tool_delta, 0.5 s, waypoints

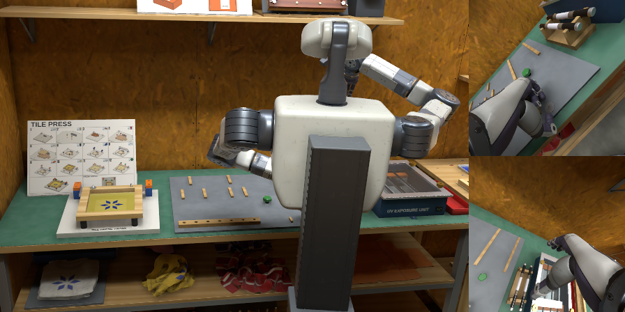R 411 463 1797, 0 100 0, 4 0 100, 96, tips 15 -12 123, 21 106 124, 4 106 125, -13 107 122, -28 104 102. L 315 856 1598, 1 100 0, -10 0 -100, 20, tips 16 -22 106, 17 -72 107, 7 -44 74, -10 -40 66, -21 -39 59. Base. Camera 869, 1 36 93, 100 -4 0

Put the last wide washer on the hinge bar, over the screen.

R500500500 L500500507500500500493t501495500i501505500m500500500r500500500l500500500 B500500500
